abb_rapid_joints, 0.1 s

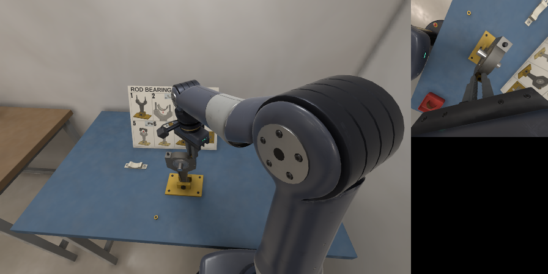R joints -31 21 86 0 73 -108, 414 217 216, -1 -1 -100, 65 76 -1, 12. Torso joints 515. Base. Head 2 45. Camera 22 158 692, 70 3 -71, 4 -100 0
MoveAbsJ [-31.4,21.4,86.1,0.1,73.1,-108.0], vmax, fine, tool0;
g_MoveTo 12.4;
Set_torso [514.8];
Set_base [0.0,0.0,0.0];
Set_head [2.4,45.3];

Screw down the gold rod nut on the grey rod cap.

MoveAbsJ [-31.4,21.4,86.0,0.2,73.3,-81.1], vmax, fine, tool0;
g_MoveTo 8.6;
Set_base [0.0,-0.1,0.0];
